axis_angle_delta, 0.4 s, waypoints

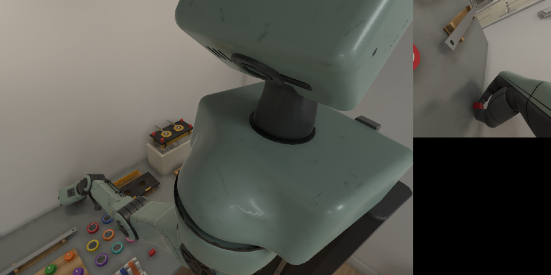R 351 -727 22, -10 -56 -82, 98 -18 0, 2, tips 20 41 148, 21 72 150, 8 53 89, -13 48 79. Base. Camera 207 121 931, -44 -65 -62, -85 52 5

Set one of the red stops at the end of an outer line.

position: 0.0 0.1 0.6; rotation: 0.02 0.00 -1.00 0.5; gripper: 0.0; thumb: 0.1 1.3 -0.4; index: 0.2 -1.3 -0.4; middle: 0.0 -0.1 -0.7; ring: 0.0 0.0 -0.6
base: 0.0 0.0 0.0
